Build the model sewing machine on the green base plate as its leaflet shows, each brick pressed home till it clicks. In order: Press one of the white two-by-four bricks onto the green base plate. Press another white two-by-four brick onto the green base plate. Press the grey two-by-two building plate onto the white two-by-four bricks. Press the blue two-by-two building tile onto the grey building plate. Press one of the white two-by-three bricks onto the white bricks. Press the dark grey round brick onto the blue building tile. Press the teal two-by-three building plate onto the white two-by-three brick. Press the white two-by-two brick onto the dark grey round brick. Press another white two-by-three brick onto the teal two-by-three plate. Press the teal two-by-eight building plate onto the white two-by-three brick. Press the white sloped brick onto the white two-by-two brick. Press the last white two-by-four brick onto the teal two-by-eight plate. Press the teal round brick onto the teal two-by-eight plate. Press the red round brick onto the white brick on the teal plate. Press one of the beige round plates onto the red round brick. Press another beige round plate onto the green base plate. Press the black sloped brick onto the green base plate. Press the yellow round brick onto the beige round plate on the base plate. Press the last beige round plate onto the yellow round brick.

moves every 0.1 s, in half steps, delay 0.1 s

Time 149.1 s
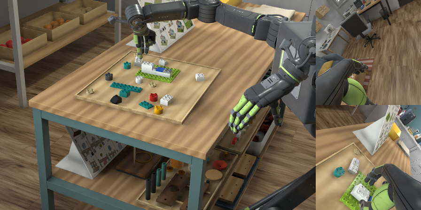C529 R487701727510599497520501598042t515518624i524575625m506575625r490541565l479540559e551649719 L565654515500600500598500520096t515512623i521394624m504394625r487393622l472396602e651636488

R447514475500466506500r500499501l500499501
R452516476500466506500
R452516476501466508500
R450516477500466506500
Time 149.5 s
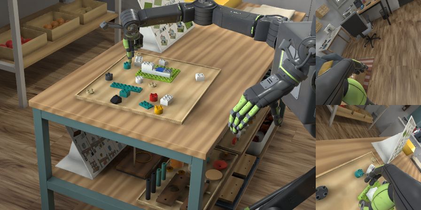C529 R476704722507600500497501600042t515518624i524575625m506575625r490540566l478539560e548650715 L565654515500600500598500520096t515512623i521394624m504394625r487393622l472396602e651636488

R447516475498468507500
R445518474498468507500
R445520474498470507500
R455524479500478504500
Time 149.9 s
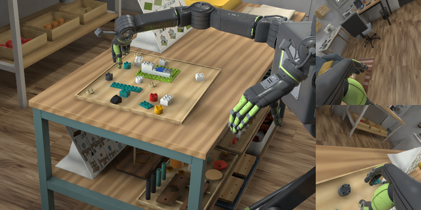C529 R464708717503600500472500596042t515518624i524575625m506575625r490540566l478539560e545652710 L565654515500600500598500520096t515512623i521394624m504394625r487393622l472396602e651636488

R471526486499486503500
R487516494499492503500
R497504499
hold
